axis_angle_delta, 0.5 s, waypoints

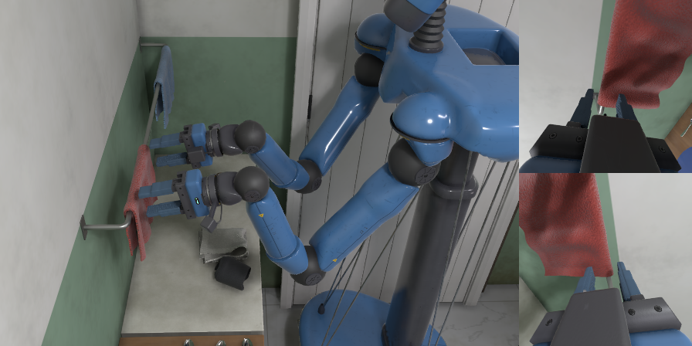R 661 114 1238, 98 -1 -21, 21 0 98, 43. L 662 292 1238, 98 -1 -21, -21 0 -98, 43. Base. Camera 475 1187 2014, -4 -79 -62, -100 4 2

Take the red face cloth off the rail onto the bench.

right position: 3.3 0.0 -1.0; rotation: 0.13 0.02 0.99 0.4
left position: 3.2 0.0 -1.0
base: 0.0 0.0 0.0
